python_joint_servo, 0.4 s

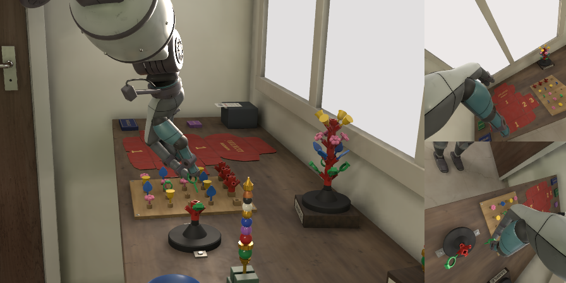R joints 114 43 -123 106 -101 42 125, 684 -174 110, 53 -30 -80, -29 81 -50, 0, tips 21 45 153, 24 70 154, 9 55 79. L joints 90 52 -37 121 67 -110 51, 610 250 537, 0 0 -100, -100 0 0, 119, tips 22 14 152, 30 -130 154, 6 -130 154. Torso joints 528. Camera 481 -1182 463, 23 93 -27, 97 -24 2
right.servo_j([1.984, 0.751, -2.155, 1.855, -1.756, 0.736, 2.174])
right.gripper.move(0.000)
right.move_thumb(0.021, 0.045, 0.153)
right.move_index(0.024, 0.070, 0.154)
right.move_middle(0.009, 0.055, 0.079)
left.servo_j([1.567, 0.910, -0.651, 2.114, 1.171, -1.915, 0.883])
left.gripper.move(0.119)
left.move_thumb(0.022, 0.014, 0.152)
left.move_index(0.030, -0.130, 0.154)
left.move_middle(0.006, -0.130, 0.154)
torso.move(0.528)

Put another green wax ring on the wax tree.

right.servo_j([1.950, 0.734, -2.106, 1.873, -1.961, 0.895, 2.599])
right.move_thumb(0.022, 0.054, 0.150)
right.move_index(0.026, 0.060, 0.151)
left.servo_j([1.568, 0.910, -0.651, 2.115, 1.170, -1.915, 0.884])
